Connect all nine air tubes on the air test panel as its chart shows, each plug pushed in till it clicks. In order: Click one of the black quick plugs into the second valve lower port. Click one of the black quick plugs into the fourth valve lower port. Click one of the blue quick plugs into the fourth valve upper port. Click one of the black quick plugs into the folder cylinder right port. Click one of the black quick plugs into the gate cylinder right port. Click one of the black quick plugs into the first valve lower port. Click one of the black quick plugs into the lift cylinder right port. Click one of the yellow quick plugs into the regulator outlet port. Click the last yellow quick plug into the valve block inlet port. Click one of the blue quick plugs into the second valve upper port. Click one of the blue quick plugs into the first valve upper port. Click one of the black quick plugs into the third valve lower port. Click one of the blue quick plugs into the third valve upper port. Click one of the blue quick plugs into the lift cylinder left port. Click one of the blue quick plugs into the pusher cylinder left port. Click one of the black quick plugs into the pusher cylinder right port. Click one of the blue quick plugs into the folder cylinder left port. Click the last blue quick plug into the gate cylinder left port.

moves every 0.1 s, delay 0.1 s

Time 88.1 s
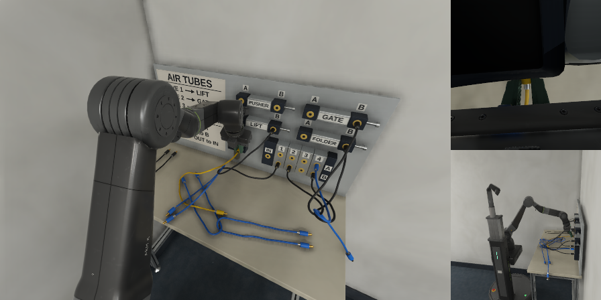C537 R512622418517593534589500455013e463531322 E437537

hold
hold
R499499497500500500519
hold
hold
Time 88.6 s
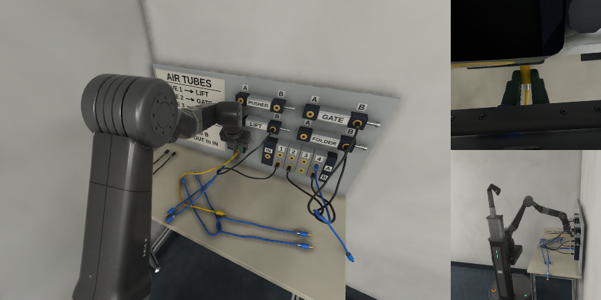C537 R511622417518592536590500455013e463530320 E437537

hold
hold
hold
R497494496500502500500
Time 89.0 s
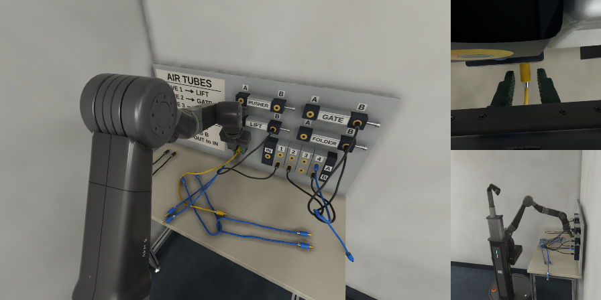C537 R511622416518592536590500455032e463530320 E437537

R494483489500504500500
R489473477499508500500
R485467465498514501500
R481476458498520502500
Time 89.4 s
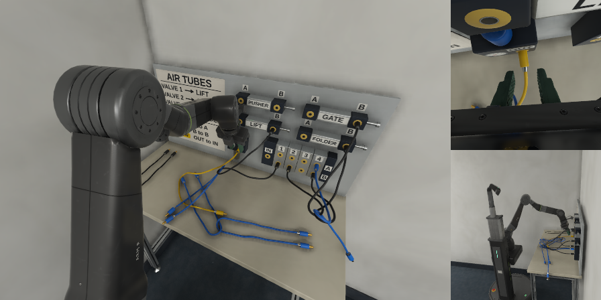C537 R508614410520592533585500447032e460526315 E437537

R480494454498525502500
R480510454497528502500
R480515454497529502500
R480515454498529503500
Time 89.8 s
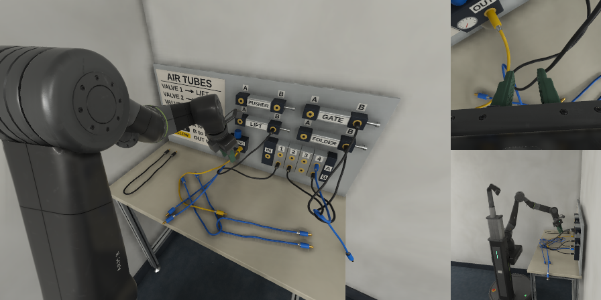C537 R500613391528594521560500420032e454518302 E437537

R480515454498529503500
R480516455498529503500
R480518455499529503500
R482524461500526503500
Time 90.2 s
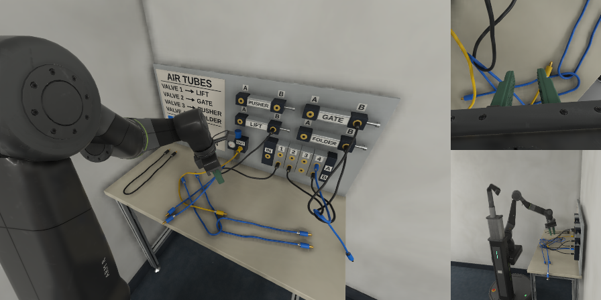C537 R491620371530595506520500402032e450515295 E437537

R487535472499523503500
R493539485499518503500
R497534493500512502500
R498521497500506501500
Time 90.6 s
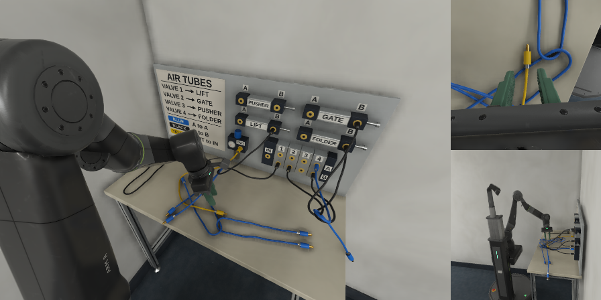C537 R487634361527596497490499401032e449516297 E437537

R499508499
hold
hold
R499500499
R501502499500501499492
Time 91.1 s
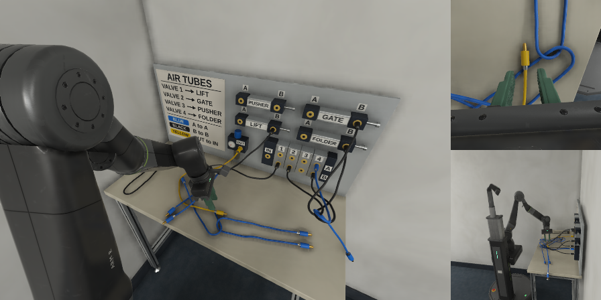C537 R487638361526596496486499401032e450517301 E437537

R506505499500502498500
R510509500500502497500
R513513500500502496500
R511516499500502497500
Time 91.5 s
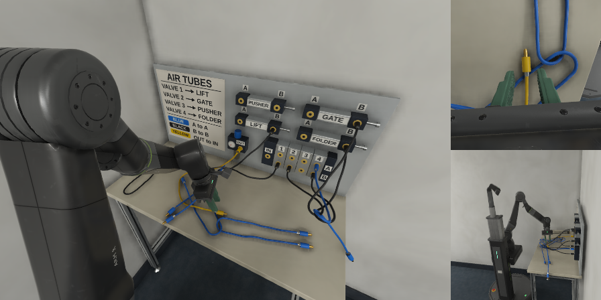C537 R490641361529596495484500401028e450518304 E437537

R505517499500502498500
R500516500
R498513500
R499508499
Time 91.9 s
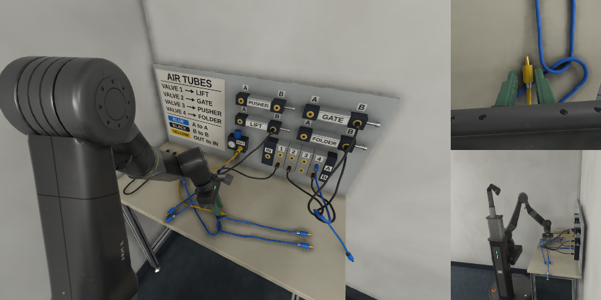C537 R492649361531595494482500402024e452522310 E437537

R499503499
hold
hold
R499501499500500500476
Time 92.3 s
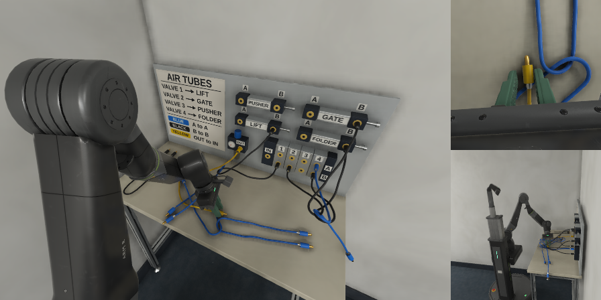C537 R492650361531595494482500402024e452523312 E437537

hold
hold
hold
hold
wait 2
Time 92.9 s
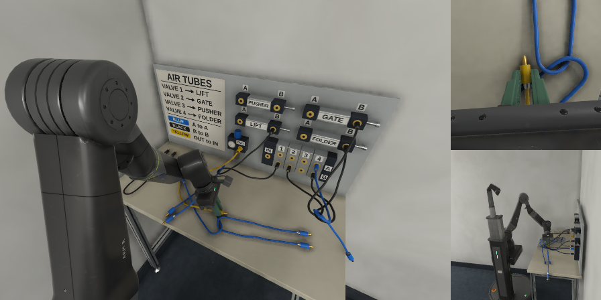C537 R492650361531595493482499402014e452523312 E437537

hold
R502489500501499500500
R507477499502497500500
R520468496505493499500
R533466495508488498500
